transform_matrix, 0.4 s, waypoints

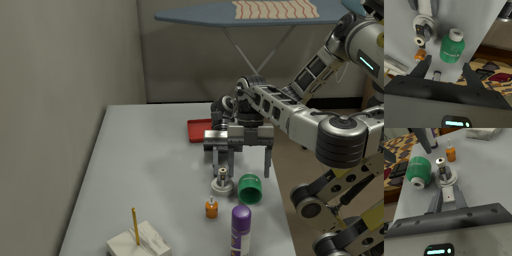R 498 56 19, 16 87 -47, 98 -18 0, 27. L 448 146 87, 8 37 -92, -98 20 0, 76. Base. Camera 662 963 769, -8 -83 -55, -99 11 -3
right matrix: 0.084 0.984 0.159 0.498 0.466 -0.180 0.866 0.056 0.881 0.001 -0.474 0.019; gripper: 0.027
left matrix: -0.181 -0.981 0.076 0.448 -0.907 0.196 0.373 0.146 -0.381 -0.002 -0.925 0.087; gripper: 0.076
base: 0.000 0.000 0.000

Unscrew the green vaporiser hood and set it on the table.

right matrix: 0.084 0.984 0.159 0.498 0.464 -0.180 0.867 0.056 0.882 0.001 -0.471 0.019; gripper: 0.018
left matrix: -0.177 -0.981 0.081 0.444 -0.896 0.195 0.398 0.149 -0.406 -0.002 -0.914 0.086
